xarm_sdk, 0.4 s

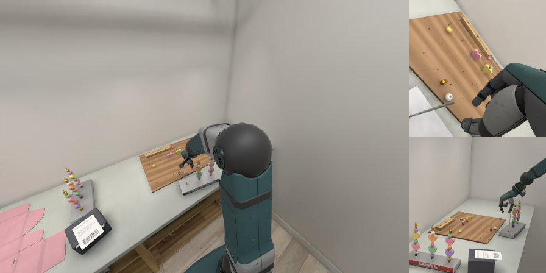R 556 -26 136, -1 -18 -98, 98 18 -4, 12, tips 15 28 124, 15 67 125, 6 43 73. Base. Camera 20 135 717, 74 -35 -57, -43 -90 0
arm.set_servo_cartesian([555.8, -25.9, 136.1, -177.4, 9.9, 100.6])
arm.set_gripper_position(109)
arm.move_thumb(14.9, 27.5, 123.9)
arm.move_index(15.2, 66.9, 125.3)
arm.move_middle(6.1, 42.9, 73.3)
base.move(0.0, 0.0, 0.0)

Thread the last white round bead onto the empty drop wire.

arm.set_servo_cartesian([592.3, -11.1, 58.4, -173.4, 6.2, 98.5])
arm.set_gripper_position(112)
arm.move_thumb(14.8, 27.3, 123.9)
arm.move_index(15.1, 66.8, 125.2)
arm.move_middle(6.1, 43.4, 74.3)
